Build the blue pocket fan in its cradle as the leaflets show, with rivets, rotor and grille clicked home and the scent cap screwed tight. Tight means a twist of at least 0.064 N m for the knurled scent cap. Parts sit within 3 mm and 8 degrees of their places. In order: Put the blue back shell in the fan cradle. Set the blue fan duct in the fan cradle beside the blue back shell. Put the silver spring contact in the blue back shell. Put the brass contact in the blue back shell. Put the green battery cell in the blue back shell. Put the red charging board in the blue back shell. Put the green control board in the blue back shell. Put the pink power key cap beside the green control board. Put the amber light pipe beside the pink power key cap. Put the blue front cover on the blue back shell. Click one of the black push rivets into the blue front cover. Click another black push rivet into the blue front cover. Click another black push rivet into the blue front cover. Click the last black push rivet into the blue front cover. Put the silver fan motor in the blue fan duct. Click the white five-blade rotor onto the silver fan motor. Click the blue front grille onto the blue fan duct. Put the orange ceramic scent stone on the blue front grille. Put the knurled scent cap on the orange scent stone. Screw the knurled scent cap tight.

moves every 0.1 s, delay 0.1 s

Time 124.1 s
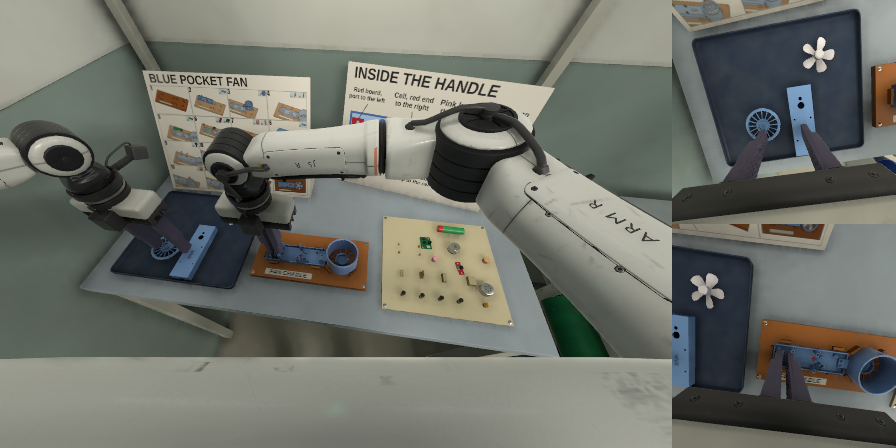C555 R463618313500600500599500486009e536539300 L403615313500600500599500485062e365531251 E500555

R498500500
R499495500
R505488499
R514483498
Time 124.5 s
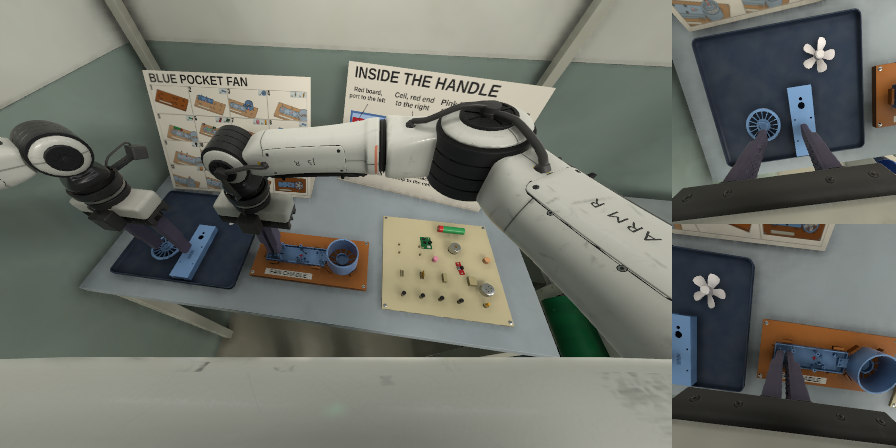C556 R463616313500600500599500486006e536539300 L403615313500600500599500485062e365531251 E500555

R527484496
R542487493
R554490491
R562492490
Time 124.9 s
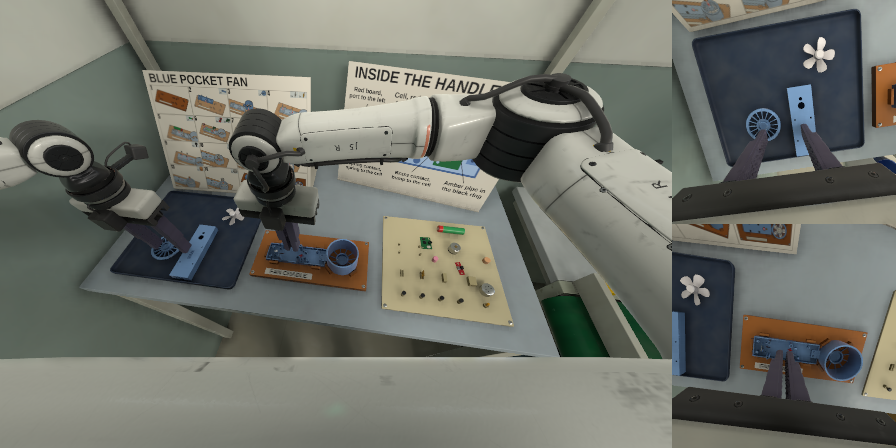C556 R477610311499600500599501486006e549534303 L403615313500600500599500485062e365531250 E500555

R566495489
R567497489
R567500489e562494484
R568502488e562494477
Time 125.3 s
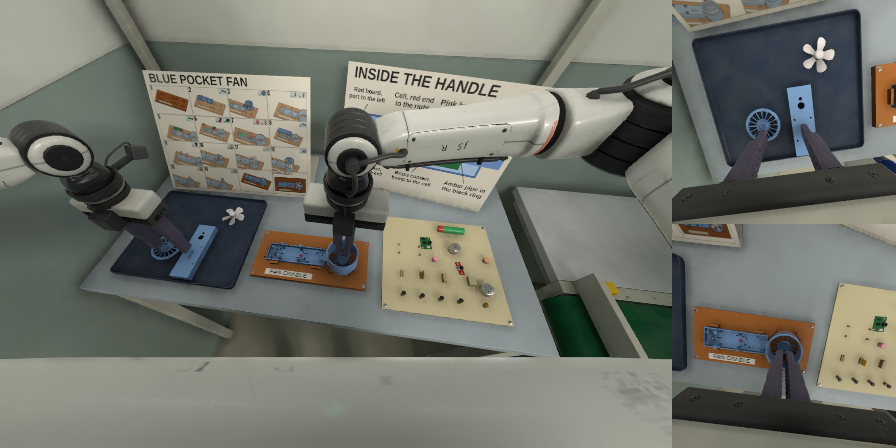C556 R506608306499600501599501486006e578532302 L403615313500600500599500485062e365531250 E500555

R567503488
R565505489
R559507491
R549510492
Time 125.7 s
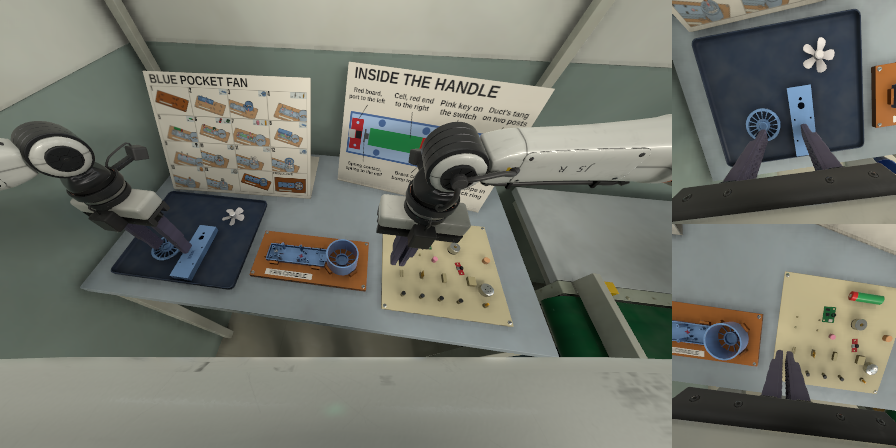C555 R535610302499600500599501486006e605531289 L403615313500600500599500485062e365531251 E500555

R535512494
R521511496
R510508498
R503504500500500499500
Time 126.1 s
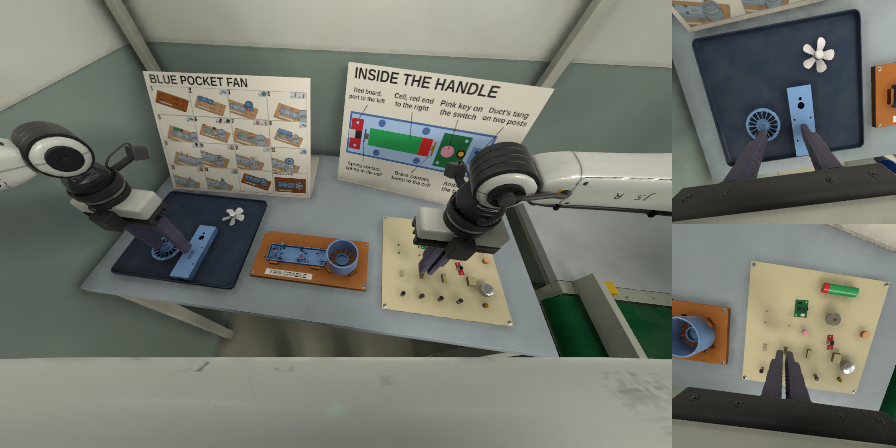C555 R548614299499600500599501486006e618533277 L403615313500600500599500485062e365531251 E500555

hold
R500500500
hold
R500500500500500500510
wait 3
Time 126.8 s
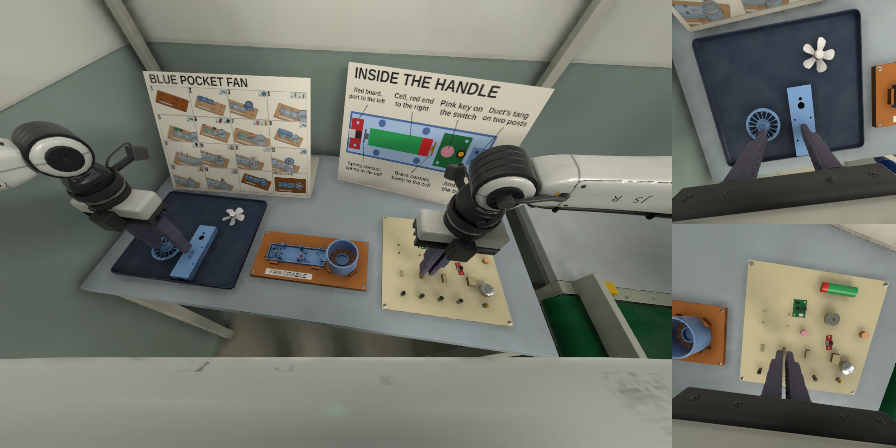C555 R548615299500600500599500487006e618534277 L403615313500600500599500485062e365531251 E500555

hold
hold
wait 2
R500506501
R500512501
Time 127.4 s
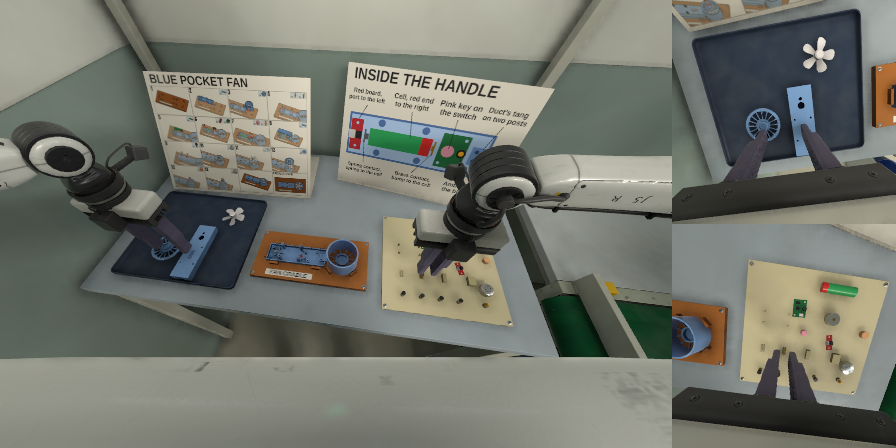C555 R548615299500600500599500487016e618534277 L403615313500600500599500485062e365531251 E500555

R500514501
R500512500
hold
R500502500
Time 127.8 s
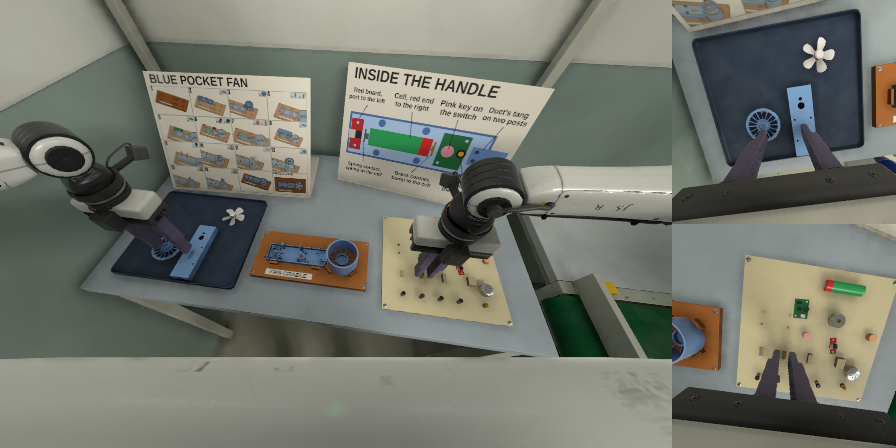C555 R548620300500600500599500487016e618536277 L403615313500600500599500485062e365531251 E500555

hold
hold
R501500500500500500484
hold
R500500500
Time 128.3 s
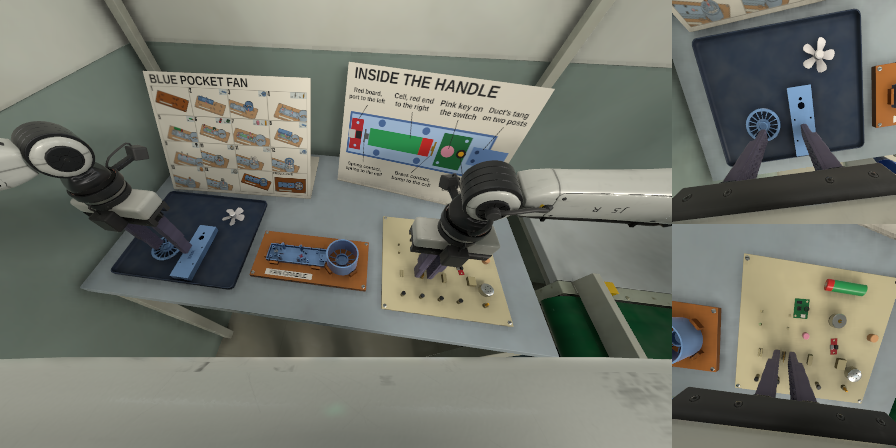C555 R548621300500600500599500487016e618536277 L403615313500600500599500485062e365531251 E500555

hold
hold
hold
R500500500
